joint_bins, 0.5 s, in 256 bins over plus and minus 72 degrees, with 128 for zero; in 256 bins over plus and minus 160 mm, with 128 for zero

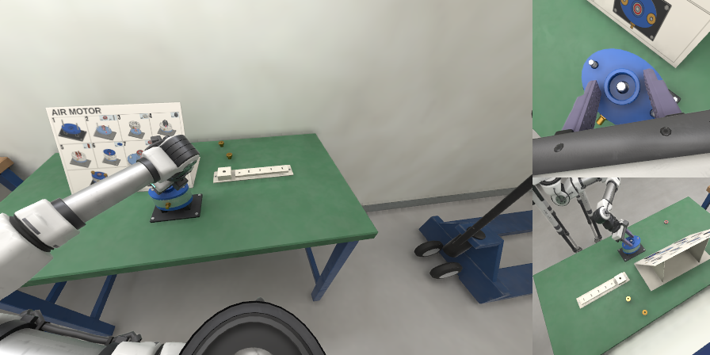R joints -80 101 85 123 117 89 -93, 715 224 119, 41 47 -78, 75 -66 0, 52. Torso joints 598. Camera 252 -13 544, 72 -12 -69, -16 -99 0

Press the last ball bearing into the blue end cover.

114 129 121 121 122 123 146 111 128
